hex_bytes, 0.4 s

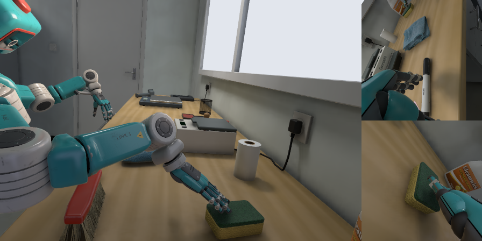R 48 255 388, 3 100 0, 99 -3 -14, 17, tips 37 68 49, 17 95 64, 3 95 73, -11 96 64, -26 81 56. L -305 219 894, 0 100 0, -83 0 56, 63, tips 10 8 81, 14 -68 82, 3 -70 83, -9 -70 81, -18 -67 68. Camera 287, 2 22 97, 100 -9 0

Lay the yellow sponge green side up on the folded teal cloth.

8188E164C7CB82EB18BDA800800800800800800800800800800800800800800800800800800800800800000800800800800800800800800800800800800800800800
